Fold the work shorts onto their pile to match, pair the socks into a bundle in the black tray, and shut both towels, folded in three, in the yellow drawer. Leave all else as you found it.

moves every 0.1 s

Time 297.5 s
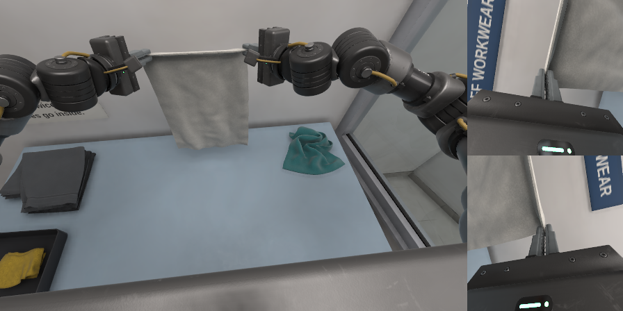C556 R509580382449528581497405531005e610577323 L448580376533528590504595469004e374592290 E494556

hold
hold
hold
hold
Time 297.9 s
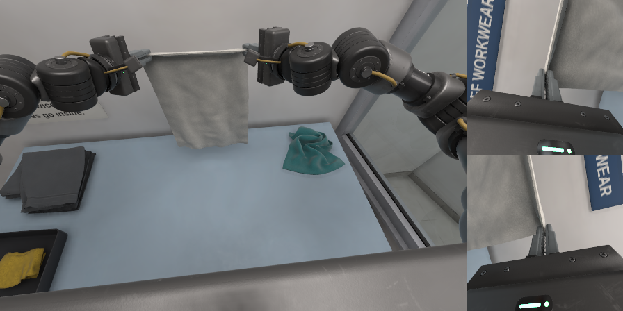C556 R509580382449528581497405531005e610577323 L448580376533528590504595469004e374592290 E494556

hold
hold
hold
hold
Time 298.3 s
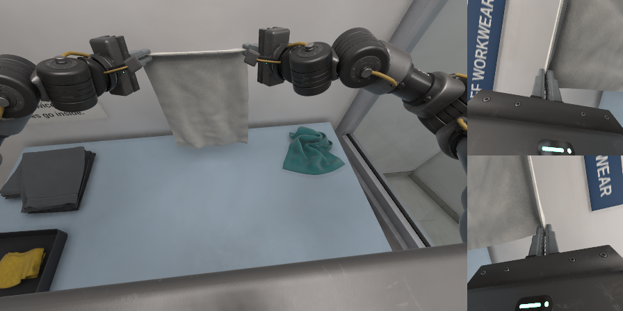C556 R509580382449528581497405531005e610577323 L448580376533528590504595469004e374592290 E494556

hold
hold
R501508500 L500508500e498503496
R500515499 L500515499499500500500e500509493
R500520498499499500500 L500520498499501500500e499514489
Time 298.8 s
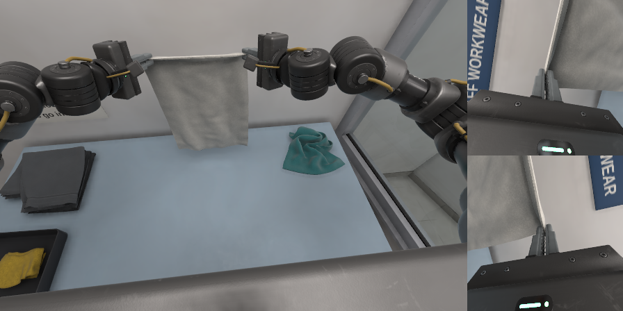C556 R509583382449528581497405531005e610579322 L448583376533529590503595468004e374594288 E494556

R500519498 L501520497499501500500
R501520497498499500500 L501520495499501500500
R501520495498499500500 L502519494498501499500
R500520493498498501500 L502519493498502499500
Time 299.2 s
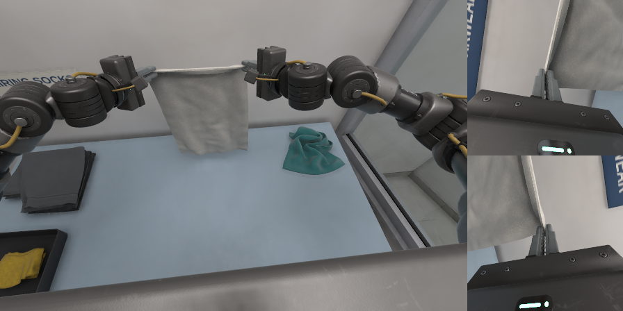C556 R509591380447530579496406533005e611585319 L449592374535531588504594466004e374599284 E494556

R500519492497498501500 L502519491498502499500
R501520491497498500500 L502519490497502499500
R501519490496498500500 L501519488496502499500
R501519486495497501500 L501518486496502499500
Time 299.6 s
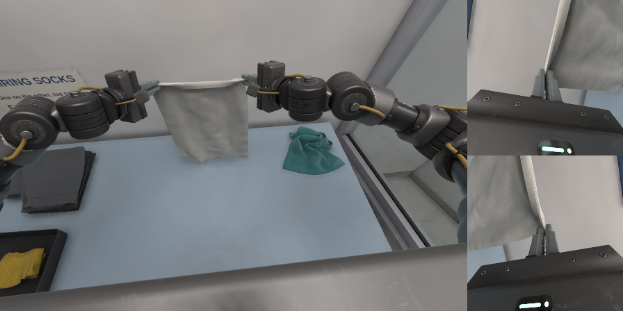C556 R509599377445533577496407537005e613590316 L449598371538534586504593462004e373602280 E494556

R502516483495497501500 L502517483495503498500
R503515481494498500500 L502516481494502498500
R503514480494498500500 L502515479494502498500
R502514478493498500500 L502514478493502499500
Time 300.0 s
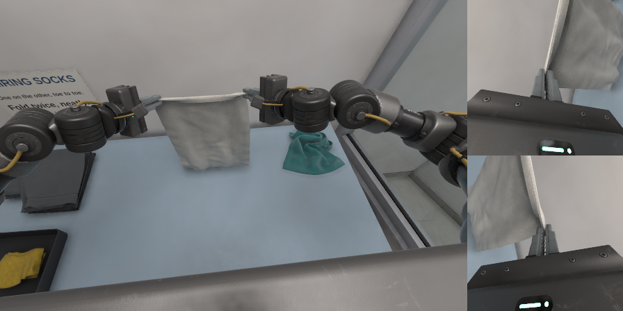C556 R510606369442539571495411545005e616591313 L450606362542539582505589455004e370603276 E494556

R502515477493498500500 L503514478493502499500
R503514476492499500500 L502514477493501499500
R503515476492499500500 L503515475492501498500
R503515475492499500500 L503515475492502498500
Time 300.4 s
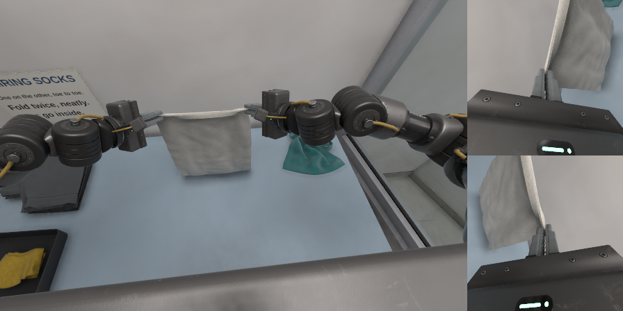C556 R511612359441546566495416554005e618590312 L452611353544547577506584446004e367602273 E494556

R503517475492498500500 L502517475492502498500
R503518476492497501500e508498494 L502519475492503498500
R503520476492497501500e509501492 L503519476492503497500
R503520476492496502500 L503519476492503496500
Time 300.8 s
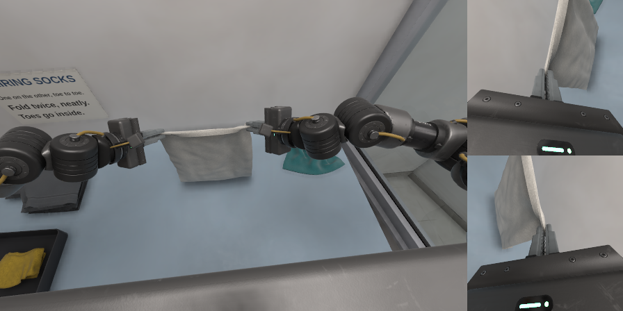C556 R512618350438552559494422562005e620590310 L452618344548552571506578438004e364601269 E494556

R503521476492496502500 L502521476492503496500
R503521476491497502500 L502521476493504496500
R503521477492497502500 L502521477493503497500
R502521477492498501500 L502521477493502497500
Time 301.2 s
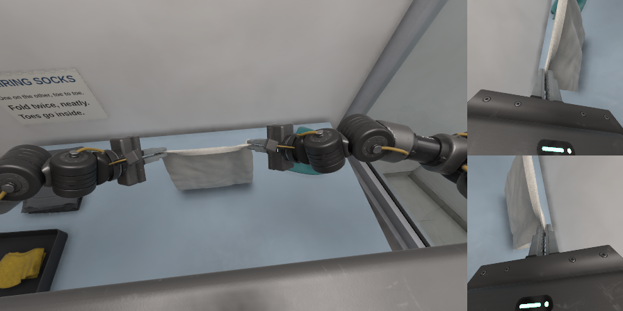C556 R513628339434557549493430571004e624594305 L454628333554557562507570429004e362603262 E494556

R503521477492499500500 L502521477492501498500
R503522477492500500500 L502522477492501499500
R503523477492500500500 L502522477492500499500
R503522478493500499500 L502522477493500499500
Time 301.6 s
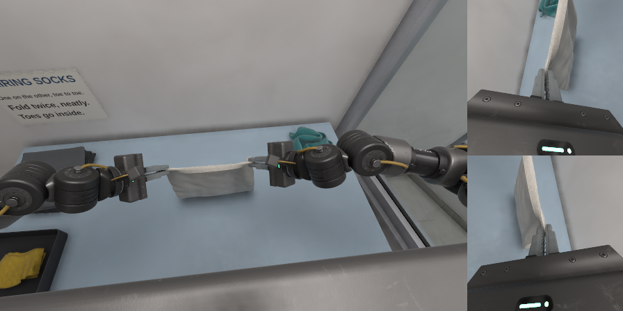C556 R514637330434562542492438578004e625598300 L454637324556562555508562422004e361605256 E494556

R503521478493500499500 L502522477493500499500
R503521478493500499500 L502521479493500500500
R503521479493500499500 L502520479493500500500
R503521480493500499500 L502521479493500499500
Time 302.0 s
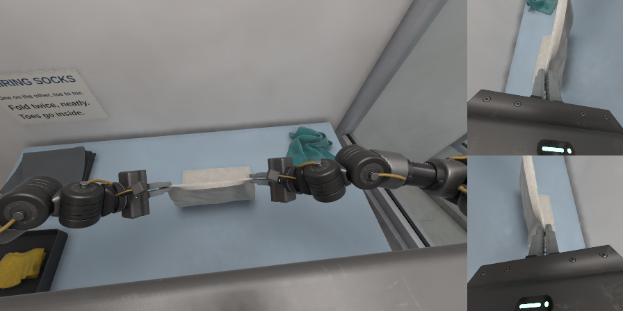C556 R515646322435566536492446584004e626602297 L455645315556567549509554416004e361608251 E494556

R503520480494500500500 L502520480493500499500
R502520480494500500500 L501520480494500499500
R502519481494500499500 L501519481494500500500
R502519481494499499500 L501519481494500500500
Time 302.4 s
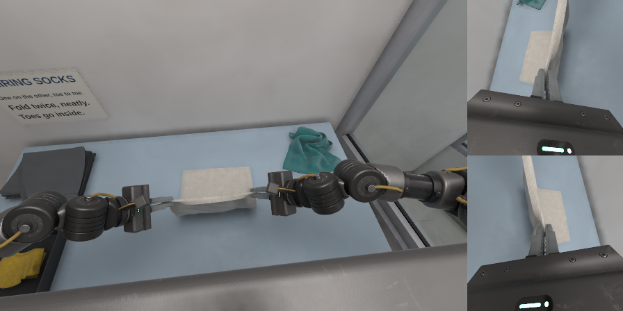C556 R515654314435570531491453588004e626606292 L456653308557570543509547412004e361610246 E494556

R502518482494500499500 L502518483494500500500
R503518483494500499500 L502518483494500499500
R503517484494500499500 L502518483494500499500
R502516484495500500500 L501517484495500499500
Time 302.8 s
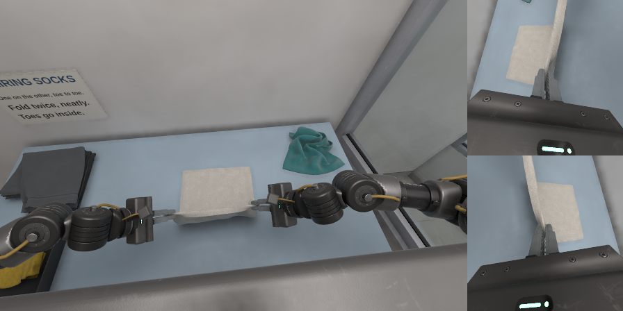C556 R516661307436573525491461591004e627609288 L457661300558573537510539409004e362612242 E494556

R502516484495500500500e501504494 L501516485495500500500
R502516485495500499500 L501515485495500500500
R502515486495500499500 L501515485495500500500
R502515486495500500500 L501516486495500499500
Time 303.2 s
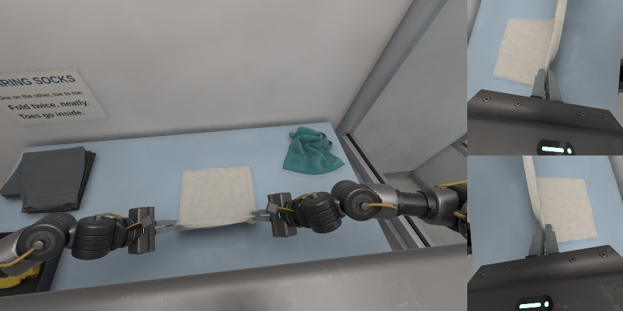C556 R517667301436575520490467594004e627611286 L457667294558575532510533406004e363613239 E494556

R502515486496500500500 L501515486495500499500
R502514486496500499500 L502514486496500499500
R502514487496500499500 L501514487496500500500
R502514488495500500490 L501514487496500500500
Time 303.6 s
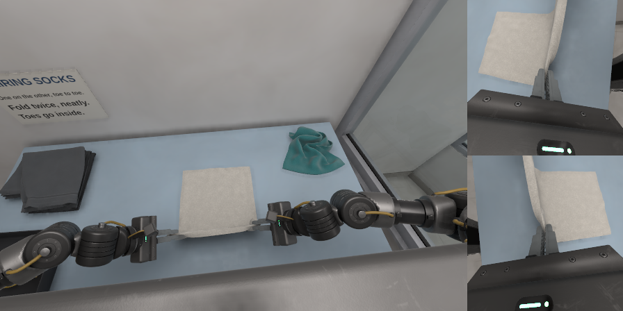C556 R517672296437576516490472595004e627614283 L458673290559576529510528405004e364615236 E494556

R502514488496500500500 L501513488496500500500
R501509492 L501508492497500500500
R501503496 L500503496
R501499500499500500500
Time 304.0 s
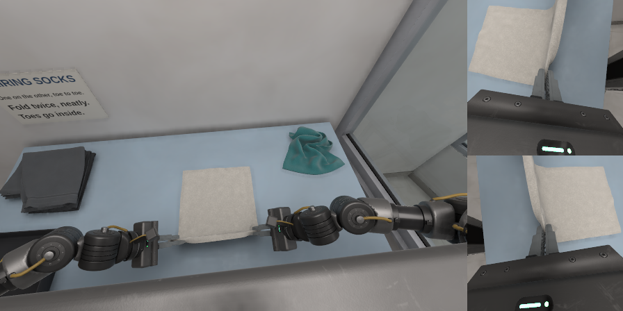C556 R518676293437576513490475596004e626615281 L458676286559577526510524404004e364616235 E494556

hold
R500500501
hold
hold
hold
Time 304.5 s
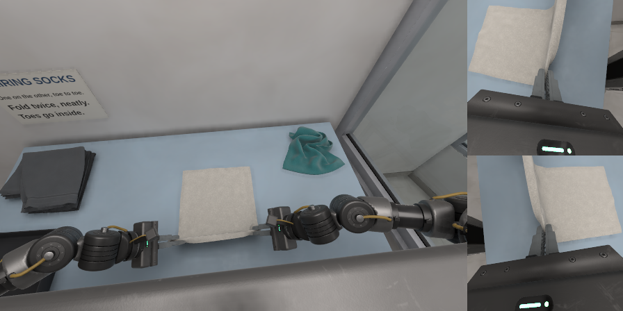C556 R518676293437576513490476596004e626615281 L458676286559577526510524404004e364616234 E494556

hold
hold
R501504501497501498500 L500505503497500500500
R501509502495501497500 L500509505494500501500
R500512504493501497500 L500512507492501501500
